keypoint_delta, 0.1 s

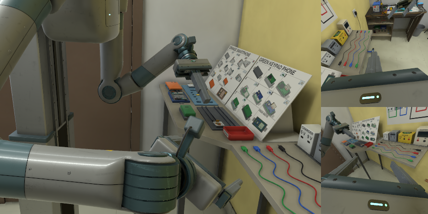R 117 306 534, 47 34 82, 73 36 -57, 128. L 165 281 915, 30 57 -76, -93 0 -36, 0. Base. Camera 470, 1 33 94, 100 -4 0

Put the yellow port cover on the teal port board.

R500500500501501500501500500 L500500500 B502518550
